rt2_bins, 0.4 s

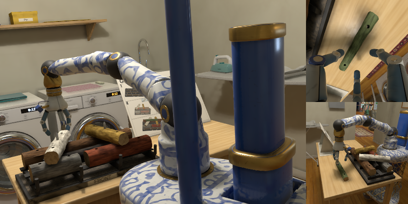R 686 -20 101, 0 0 -100, 95 -30 0, 72, tips 0 -44 147, 38 22 147, -38 22 147. Base. Camera -459 715 452, 64 -74 -20, -77 -64 -9

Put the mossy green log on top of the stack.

0 128 129 89 126 129 128 134 128 128 128 128 128 128 127 128 128 128 128 128
